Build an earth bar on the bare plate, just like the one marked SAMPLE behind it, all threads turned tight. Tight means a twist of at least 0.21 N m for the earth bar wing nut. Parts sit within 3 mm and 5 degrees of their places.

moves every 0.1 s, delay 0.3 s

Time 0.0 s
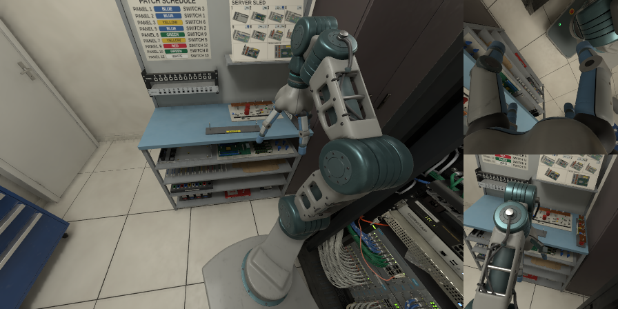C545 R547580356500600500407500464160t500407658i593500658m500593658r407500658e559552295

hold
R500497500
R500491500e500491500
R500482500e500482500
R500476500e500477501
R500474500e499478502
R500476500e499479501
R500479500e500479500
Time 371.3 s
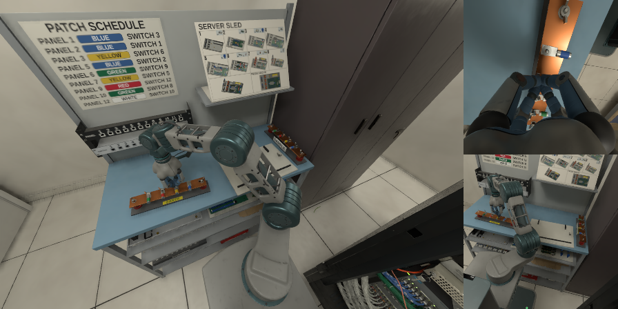C545 R437647352500600500458500409000t500492657i510500657m500508658r490500658e503567327

R500506500499558499500
R500506500499558499500r524500485
R500506500500558499500
R500506500500558499500
R500507500500559500500
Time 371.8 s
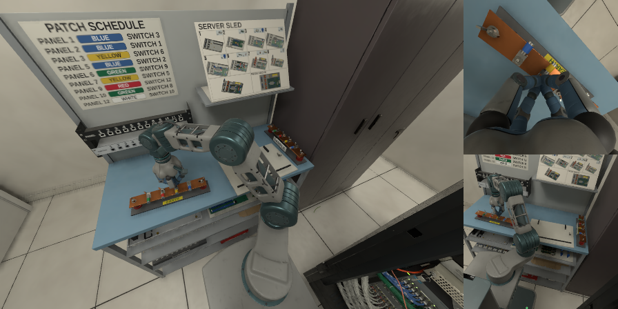C545 R437647352499600500402499481000t500492658i510500657m500508658r490500658e503566327

R500507500499558500500
R500507500499558500500i477500486
R500507500499555499500
R500507500500536499500
hold
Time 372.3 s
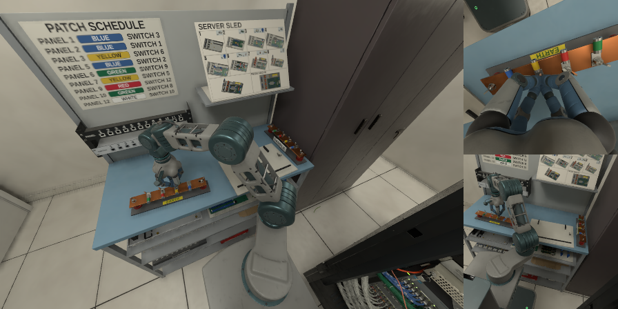C545 R437647352499600500434499575000t500492658i510500658m500508658r490500658e502565327

R500507500500504500500
hold
hold
R500502500500500499500
R500496500500498499500t500510493i484500490m500484490r517500489
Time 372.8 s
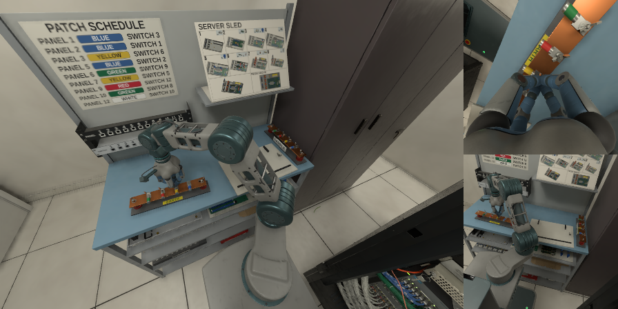C545 R437647352499600500478500598000t500492658i510500658m500508658r490500658e502564327

R500487500t500500497i496500496m500497496r504500496
R503480501t500493499i504500499m500507499r495500499
R516483507t500493500i505500499m500508499r494500499
R532490516i504500500m500506500
R550495523
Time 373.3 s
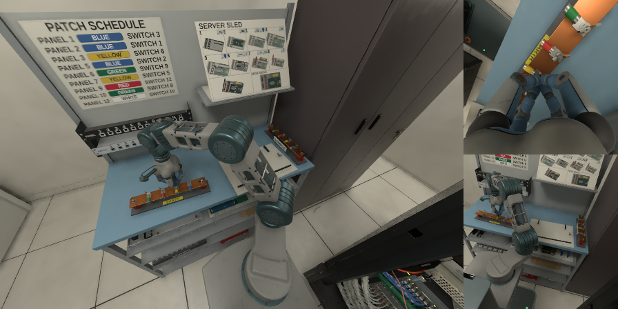C545 R438643352500600500476500597001t500490657i512500658m500509658r489500658e504563326

R561498527
R565500529500501500500
R565501530
R564500530500502500500
R564500530
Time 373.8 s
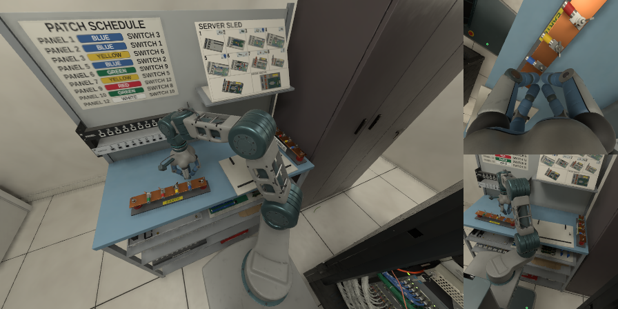C545 R457639361500600500476500597013t500484658i516500657m500516657r484500657e518558326

R565500530500502499500
R565500529500503499500e528502501
R564500529e527504502
R565500529500502500500
R564500530500503499500
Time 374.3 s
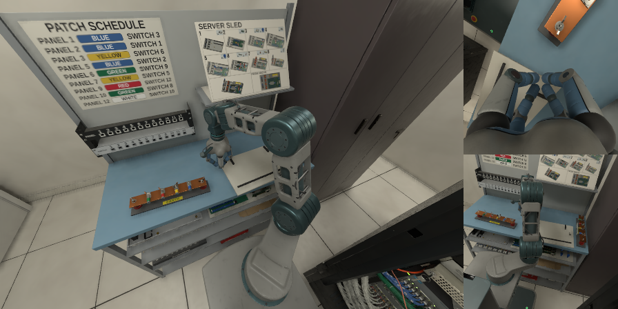C545 R491640377499600500479500598013t500484658i516500657m500516657r484500657e538556324

R564500530500503499500
R565500530
R565500530500502500500
R564501530
R564501530501502499500
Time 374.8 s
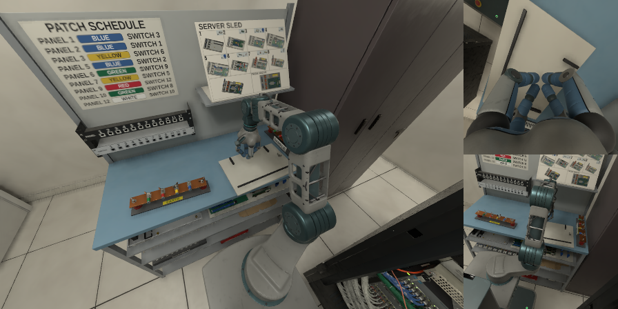C545 R526640393500600500484500599013t500484658i516500657m500516657r484500657e551558327

R564500530e521517522
R561502528e522520524
R545509521
R525515512
R508512505
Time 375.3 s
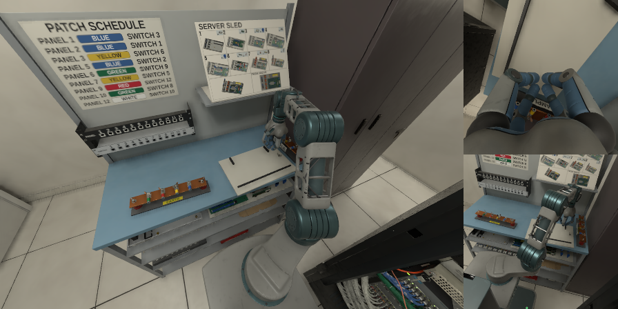C545 R564640410500600500487500599013t500484658i516500657m500516657r484500657e564566340

hold
hold
hold
hold
hold
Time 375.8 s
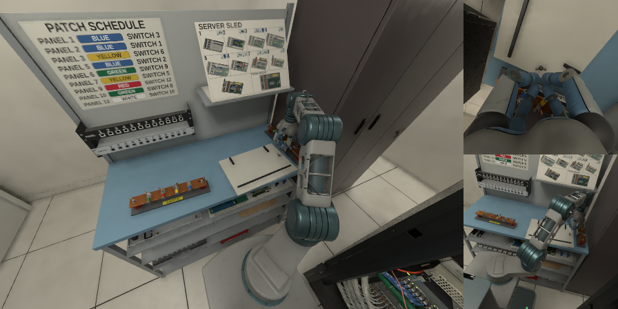C545 R574644415500600500487500599013t500484658i516500657m500516657r484500657e567569344

hold
R500510500500502500500
R500520500500503500500
R500526500
R500525500
R500520500
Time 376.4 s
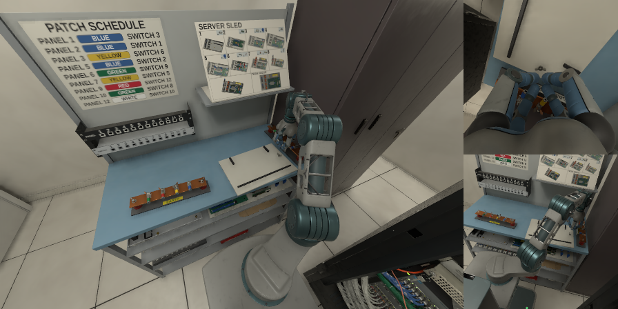C545 R574646415500600500488500599013t500484658i516500657m500516657r484500657e567569344

R500514500
R500509500
R499505500501500500500
R498504499505500497500
R498504497509500493500
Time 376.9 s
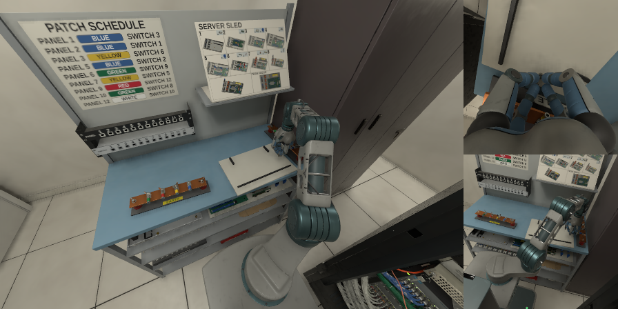C545 R574657415500600500489500599013t500484658i516500657m500516657r484500657e567572346

R497504496511500490500
R497504496512501490500
R497505496511500491500
R498504497509500492500
R499502499506500495500
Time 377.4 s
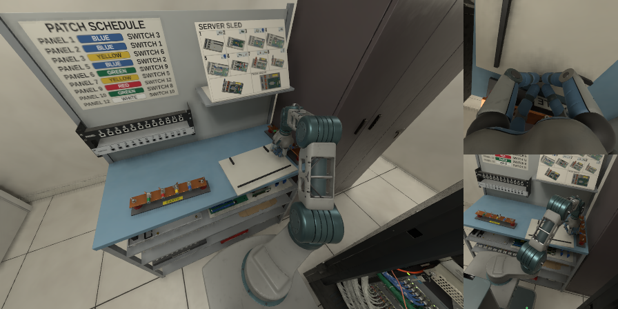C545 R573660414510599513489488599013t500484658i516500657m500516657r484500657e563567339

hold
hold
hold
hold
hold
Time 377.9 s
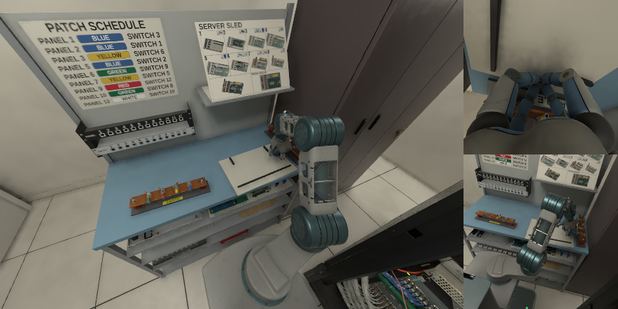C545 R573662414519595524487478597013t500484658i516500657m500516657r484500657e561565335

hold
Rt500501500i499500500m500499500r501500500
Rt500505500i495500500m500496500r504500500
hold
Rt500503500i495500500m500495500r505500500
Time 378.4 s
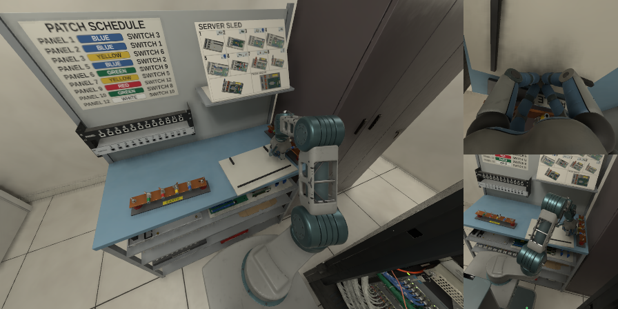C545 R573662414519595524487478597013t500484658i516500657m500516657r484500657e561565335

Rt500502498i497500498m500496498r504500498
Rt500504497i495500496m500494496r505500496
hold
Rt500503498i495500497r504500497
Rm500496498
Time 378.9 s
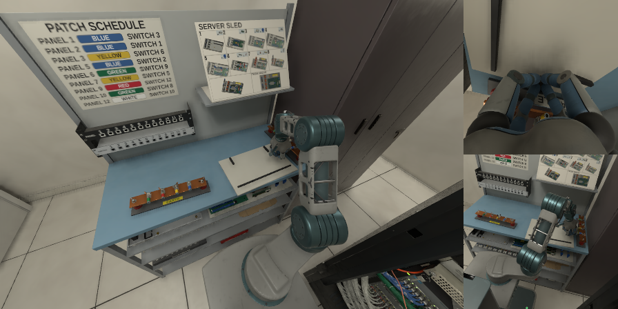C545 R573661414519595524487478597009t500486658i514500658m500514658r486500658e561565335

hold
hold
R500497499
R499491499
R499476500499500501500
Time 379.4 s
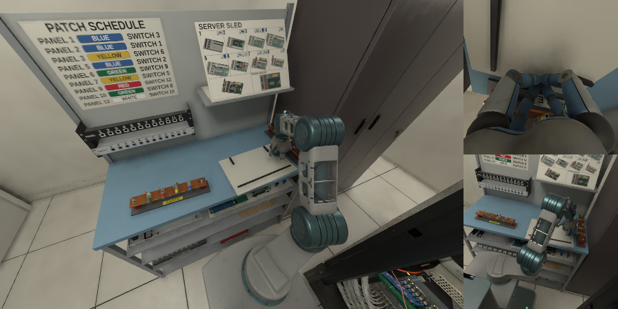C545 R573662414519595524487478597007t500487657i513500657m500513657r487500656e561565335

R496462499497497501500e500493491
R481456492493480498500e495490485
R463459483490461494500e489488482
R448472477488451492500
R440487473488447491500
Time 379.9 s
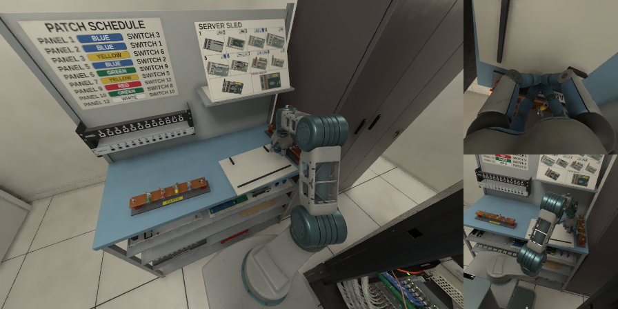C545 R572652413518596523486480597007t500487657i513500657m500513657r487500656e561563332

R438497471488446492500
R437500471489445493500
R438500472489444494500
R438500471489444494500
R437500472490444494500r503500499
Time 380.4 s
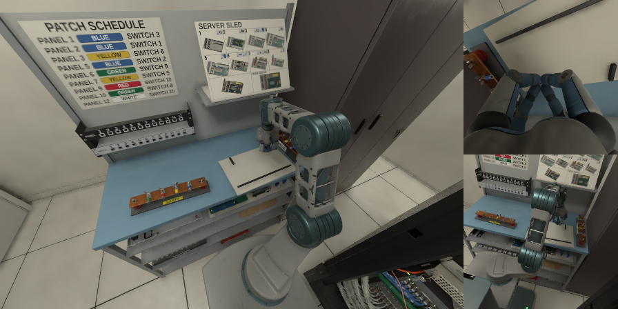C545 R543639399513598517411504545007t500487657i513500657m500513657r487500656e552556322

R438500472491443495500
R438500472492443496500
R439500471492443497500
R438500471492444498500
R438500472493444498500e475506505
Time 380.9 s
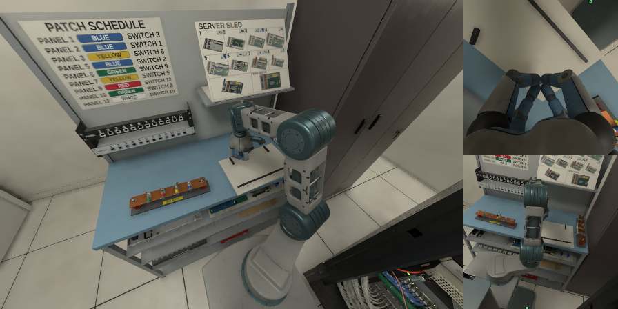C545 R513639386510599512413514453007t500487657i513500657m500513657r487500656e544555321

R438500473494445499500
R439500472494446500500
R439500472494447500500
R442500473495452501500
R454501479496470502500
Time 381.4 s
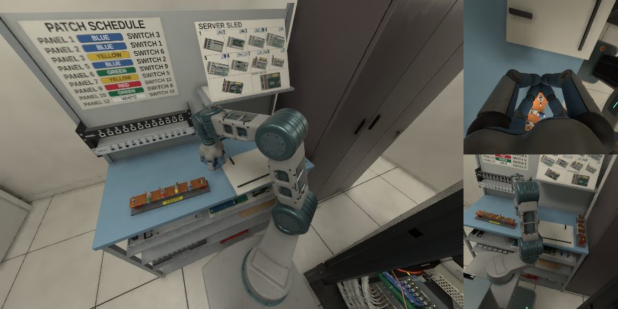C545 R479640370505600507497507400007t500487657i513500657m500513657r487500657e530556323

R469501486497489503500
R485501494
R495500498
hold
hold
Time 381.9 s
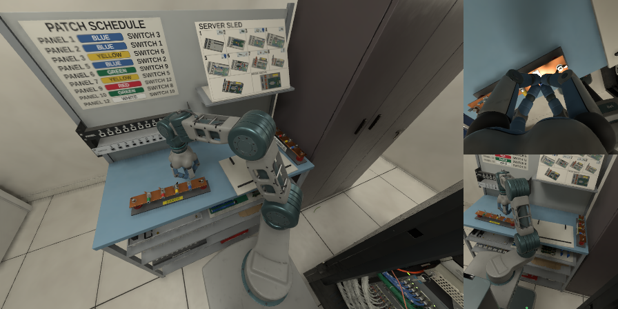C545 R452640357501600500560500420007t500487657i513500657m500513657r487500657e514559325

R501500501
hold
hold
hold
R500509500500490500500
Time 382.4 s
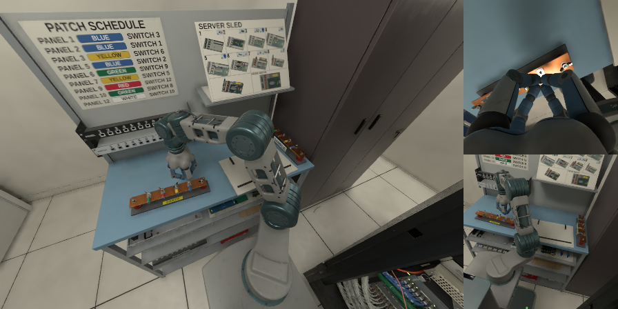C545 R451640357500600500560500420007t500487657i513500657m500513657r487500657e514559325

R501517500500482500500
R501516500500486500500
R500509500
R500505500
R500504500
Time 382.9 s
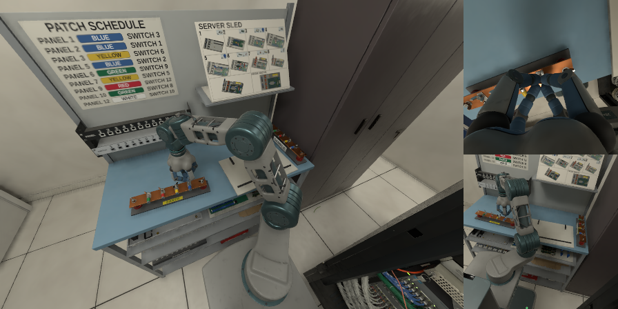C545 R452644357500600500571500430007t500487657i513500657m500513657r487500657e514560326

R500504500
R500503500
hold
hold
hold
